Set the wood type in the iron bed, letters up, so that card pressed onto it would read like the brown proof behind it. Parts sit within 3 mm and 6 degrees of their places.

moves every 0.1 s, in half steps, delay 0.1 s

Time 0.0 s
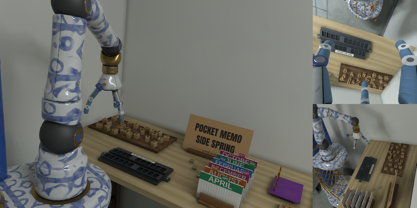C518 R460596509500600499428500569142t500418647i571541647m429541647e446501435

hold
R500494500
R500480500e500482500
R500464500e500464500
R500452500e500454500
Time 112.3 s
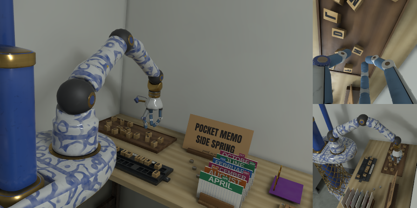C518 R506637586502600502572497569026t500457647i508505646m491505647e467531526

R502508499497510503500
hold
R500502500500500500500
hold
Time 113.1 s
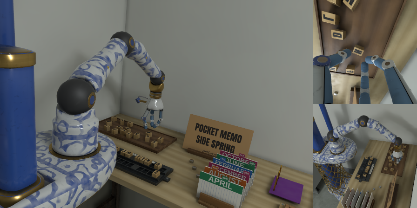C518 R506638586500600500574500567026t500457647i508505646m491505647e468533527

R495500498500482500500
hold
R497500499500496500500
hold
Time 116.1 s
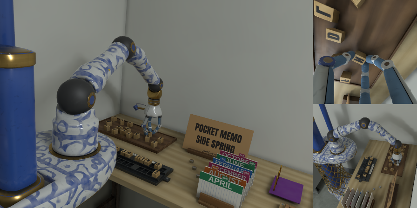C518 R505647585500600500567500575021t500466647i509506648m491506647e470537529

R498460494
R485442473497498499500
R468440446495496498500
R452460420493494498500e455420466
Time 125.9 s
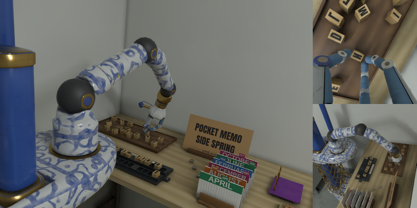C518 R503644588472594522553496585026t500457647i508505647m491504647e491535517

R500498500
R500492500
R500482500
R498474501497500497500
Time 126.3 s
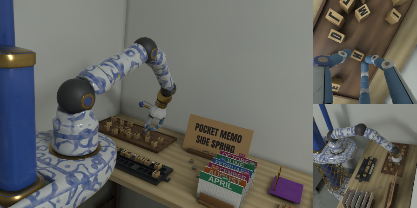C518 R503643588472594522553496585026t500457647i508505647m491505647e491535517

R496464501489500487500
R494464502480500476500
R491478505474500467500
R490496508474500467500
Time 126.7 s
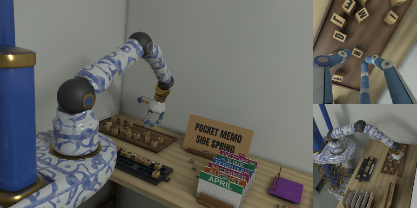C518 R503637588481597515552497585026t500457647i508505647m491505647e484530519

R492508507480500476500
R497510503487500483500
hold
R500500500499500496500
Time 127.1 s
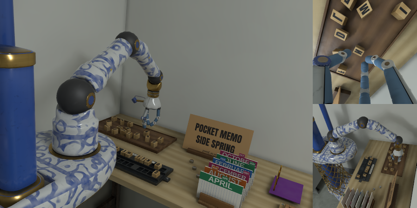C518 R502638589498600501552500585026t500457647i508505647m491505647e473533525

hold
hold
R500500500
hold
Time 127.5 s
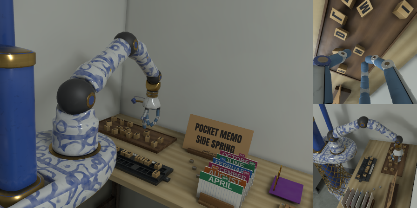C518 R502638589500600500552500585026t500457647i508505647m491505647e472533526

R499508498
R497520497500498500500
R497528497
R497530499
R500526500
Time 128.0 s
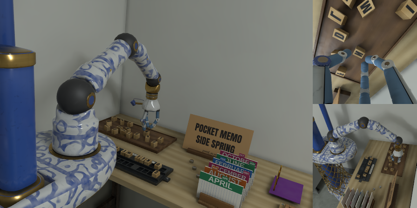C518 R502641588500600500551500586026t500457647i508505647m491505647e472534526

R500522500
R500516500
R500510500
R500504500
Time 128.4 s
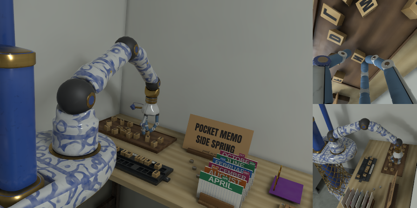C518 R502646588500600500551500586026t500457647i508505647m491505647e473537528

hold
hold
Rt500509500
hold
hold
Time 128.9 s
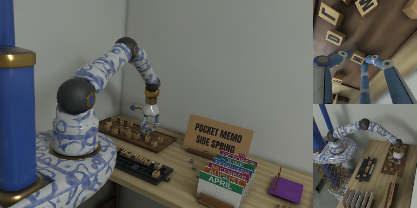C518 R502647588500600500551500586024t500459647i508505647m491505647e473538528

Rt500505500
Rt500507499i501499500
Rt500509498i501498499
Rt500509497i501497498m500498499
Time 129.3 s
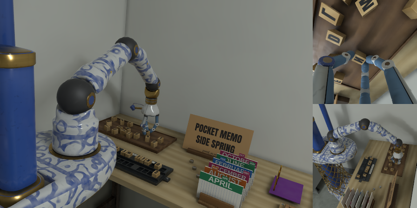C518 R502647588500600500551500586021t500465647i509506647m492506647e473538528

Ri501496498m500496499
Rt500507497i501494498m500494499
hold
hold
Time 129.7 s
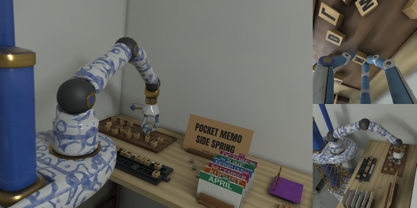C518 R502647588500600500551500586021t500466646i509506646m492506647e473538528

hold
R500480500
R498458494
R487442471497500499500
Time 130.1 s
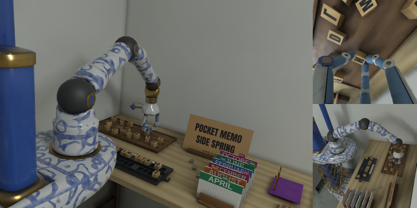C518 R502644589500600500551500586021t500466646i510505646m492506647e473537527

R471442442495500498500
R457460416492500497500
R447484396490502495500
R443500387489502494500
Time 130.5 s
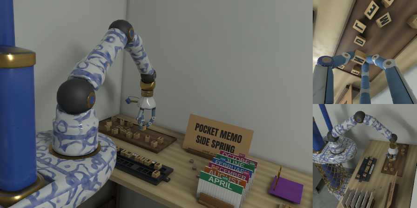C518 R495635575502600497551501586021t500466646i510505646m492506647e467522521

R443504385489502494500
R443504385488502496500
R443504385488502496500
R443504385490500495500
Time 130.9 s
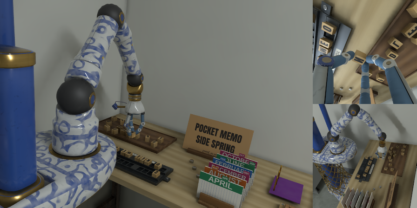C518 R484635551506599490553505585021t500466646i510505646m492506647e458509514

R443504385490500495500
R444506389490502495500
R448512398490502495500
R460520423490502497500
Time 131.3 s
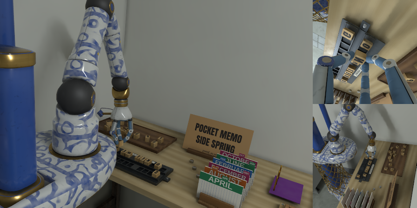C518 R472636528510598485553508584021t500466646i510505646m492506647e450502507

R478524453
R491516478496500500500
R497506493
hold
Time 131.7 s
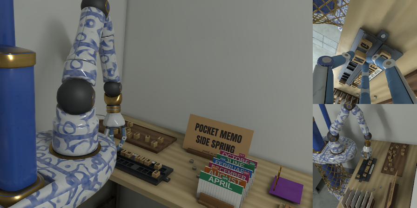C518 R468640519511598481554510584021t500466646i510505646m492506647e446502507

hold
R497508499499500498500
R496516500501500497500
R497518499
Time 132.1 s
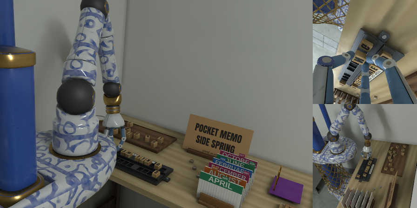C518 R468641518512597481554510584021t500466646i510505646m492506647e445503508

R500516500
R500510500
R499506503
R500504504
